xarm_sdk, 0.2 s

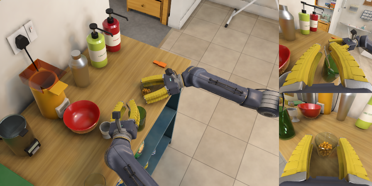R 835 -135 32, 79 55 -27, 57 -82 0, 76. L 830 20 122, 37 -92 -12, -87 -39 31, 25. Camera 509 535 960, 29 -55 -78, -89 -46 0
right.set_servo_cartesian([834.9, -135.1, 32.0, -179.7, -74.1, 34.6])
right.set_gripper_position(586)
left.set_servo_cartesian([830.2, 20.5, 122.1, 110.4, -70.4, 2.8])
left.set_gripper_position(191)

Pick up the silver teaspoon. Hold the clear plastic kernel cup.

right.set_servo_cartesian([834.7, -135.5, 31.9, -179.9, -74.0, 34.7])
right.set_gripper_position(583)
left.set_servo_cartesian([830.2, 21.0, 121.3, 110.6, -70.4, 2.7])
left.set_gripper_position(184)
